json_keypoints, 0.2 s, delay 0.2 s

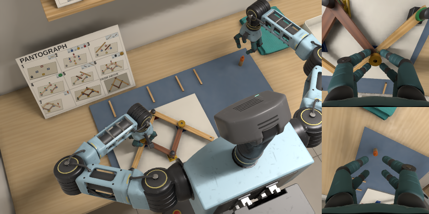R 559 -363 978, -1 0 -100, -91 -41 1, 28, tips 19 -22 131, 19 23 131, -19 23 131, -19 -23 131. L 368 189 900, 0 0 -100, -9 100 0, 19, tips 18 17 131, 19 -17 131, -19 -18 131, -19 18 131. Base. Camera -139 309 2242, 41 -16 -90, -39 -92 -1
{"right": {"points": [559.9, -363.5, 1097.6, 580.8, -353.6, 977.4, 536.5, -373.2, 977.8], "thumb": [18.5, -22.1, 131.2], "index": [18.6, 22.6, 131.3], "middle": [-18.6, 22.6, 131.0], "ring": [-18.6, -22.6, 131.1]}, "left": {"points": [368.1, 189.5, 1019.9, 366.3, 208.7, 899.9, 369.6, 170.2, 899.9], "thumb": [18.4, 17.3, 130.9], "index": [18.6, -17.5, 131.0], "middle": [-18.6, -17.8, 130.8], "ring": [-18.6, 17.8, 131.1]}, "base": [0.0, 0.0, 0.000]}

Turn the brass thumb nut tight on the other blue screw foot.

{"right": {"points": [559.9, -363.6, 1097.6, 580.9, -353.6, 977.4, 536.4, -373.3, 977.9], "thumb": [19.0, -22.0, 130.9], "index": [18.6, 22.4, 131.3], "middle": [-18.6, 22.8, 130.7], "ring": [-18.6, -22.3, 131.1]}, "left": {"points": [368.2, 190.0, 1020.0, 366.1, 206.3, 900.0, 370.0, 173.4, 900.0], "thumb": [18.4, 12.4, 130.9], "index": [18.6, -12.5, 131.0], "middle": [-18.6, -13.8, 130.8], "ring": [-18.6, 12.8, 131.1]}, "base": [0.1, 0.0, 0.000]}
